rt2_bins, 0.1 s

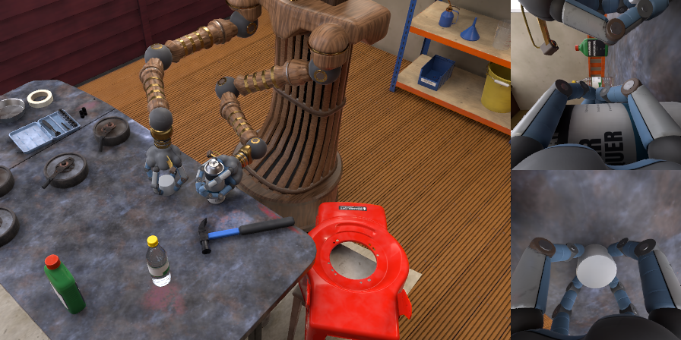R 783 124 748, 12 7 -99, 46 -89 0, 60, tips 0 -41 178, 41 0 178, -1 39 178, -41 1 178. L 742 288 818, 100 8 -3, 3 -71 -71, 2, tips 0 9 170, 9 0 170, 0 -13 170, -10 0 169. Camera 1372 1265 2064, -48 -52 -71, -74 67 0

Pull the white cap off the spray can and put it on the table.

0 128 128 128 128 128 128 158 128 121 128 134 128 128 128 135 128 121 127 128 128 128 128 128 128 128 255 128 127 128 128 128 128 128 128 128 128 128 128
